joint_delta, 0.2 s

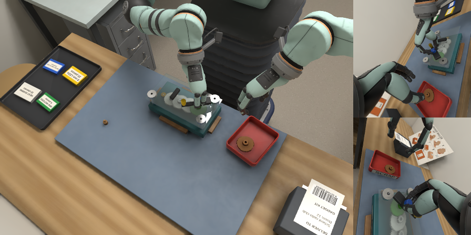R joints 42 13 -48 110 58 -110 64, 395 52 942, -2 -7 -100, 76 64 -6, 11, tips 13 27 104, 19 50 105, 4 50 105. L joints 45 78 -55 140 65 -69 72, 368 192 990, 0 0 -100, -88 48 0, 40, tips 13 -13 105, 18 -65 105, 3 -65 105. Torso joints 313. Base. Camera 738 277 1558, -37 -34 -86, -55 83 -10

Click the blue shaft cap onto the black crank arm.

R500500500499499501499489t500507498i499495498m500498499 L500500500500500500500501t500500500i500500500m500500500
